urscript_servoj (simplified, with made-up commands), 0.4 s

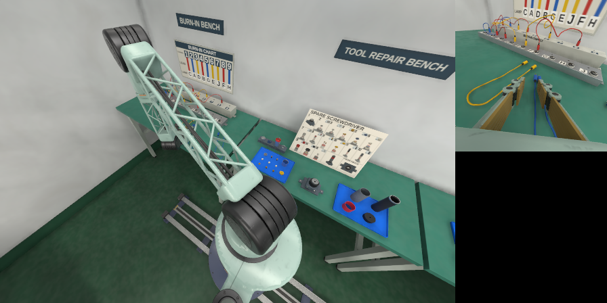R joints 15 67 118 -137 66 4, 779 -415 838, 45 -76 -47, -86 -50 0, 38. Torso joints 224. Base. Camera 23 147 1648, 36 -52 -78, -82 -57 0
servoj([0.2571, 1.1629, 2.0659, -2.3870, 1.1482, 0.0694])
rq_move(200)
set_torso([0.224])
set_base([0.000, 0.000, 0.0000])

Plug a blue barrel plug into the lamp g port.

servoj([0.2637, 1.1815, 2.0498, -2.3947, 1.1506, 0.0707])
set_base([0.000, 0.000, 0.0001])
